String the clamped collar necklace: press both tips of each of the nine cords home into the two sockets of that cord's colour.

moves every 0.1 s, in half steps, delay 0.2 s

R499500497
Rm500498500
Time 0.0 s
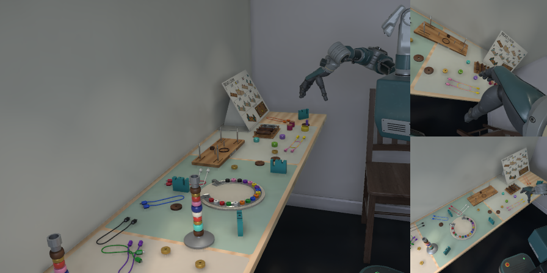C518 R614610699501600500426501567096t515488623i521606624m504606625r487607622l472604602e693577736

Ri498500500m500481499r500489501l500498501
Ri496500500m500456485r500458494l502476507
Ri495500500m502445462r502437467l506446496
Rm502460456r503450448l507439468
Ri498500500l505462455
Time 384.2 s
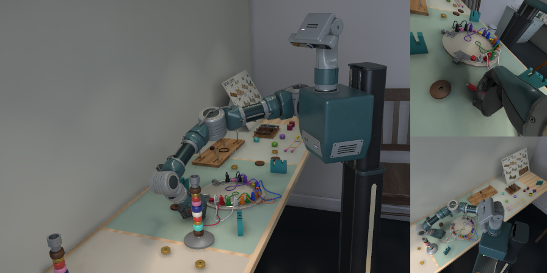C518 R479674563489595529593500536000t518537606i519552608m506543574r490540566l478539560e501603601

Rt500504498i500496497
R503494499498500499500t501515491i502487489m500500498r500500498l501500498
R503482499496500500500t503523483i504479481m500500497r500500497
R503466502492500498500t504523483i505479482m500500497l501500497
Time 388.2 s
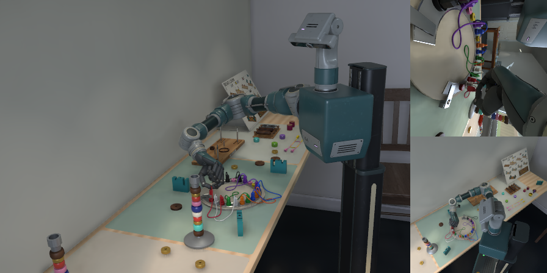C518 R497659581485567427598500480000t517540607i519550608m506546562r490543556l478542551e528610680

R504504498
R502506497
R501506498
R501508498
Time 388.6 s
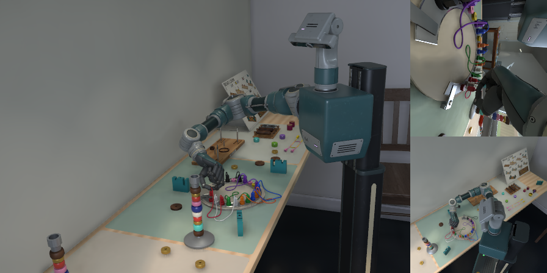C518 R497660580485567427598500480000t517540607i519550608m506546562r490543556l478542551e528610680

R500510500
R500514500t503516490i504486489
R503516499t503518488i504484487
Rt504520486i505482485
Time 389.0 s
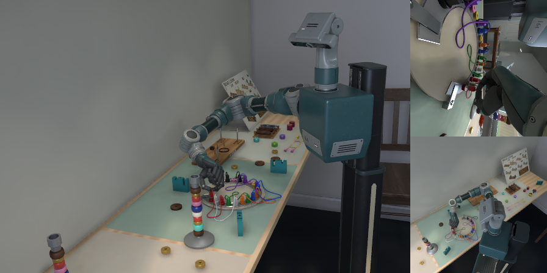C518 R497661580484566427598500479000t517540606i519550608m507546562r490543556l478542551e527611680

Rt504522484i505480483
Rt504524483i505478482
Rt505525482i506478481
hold
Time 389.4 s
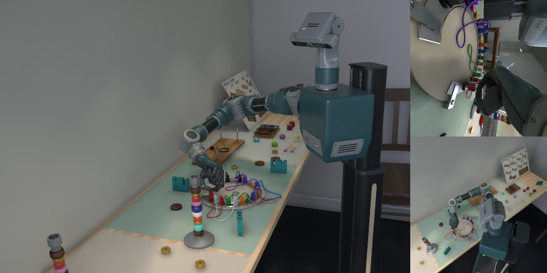C518 R496661580484566427598500480000t517540606i520550607m506546562r490543556l478542551e527611679

R503506499
R503498499
R504492498t505525481
R505488496i506477480
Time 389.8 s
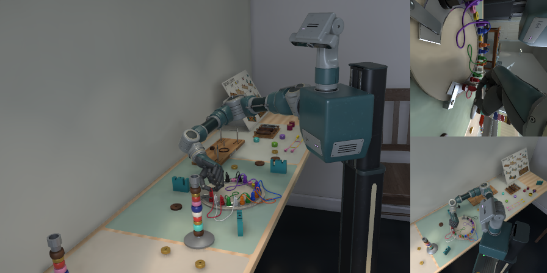C518 R496661580485567427598500480000t517540606i519550607m506546562r490543556l478542551e527611680

R504488498t504523482i505478481
Rt504520486i505482485r500501499l500500499
Rt503516490i504485489m500500499r500501498
Rt502513493i503488492r500501499
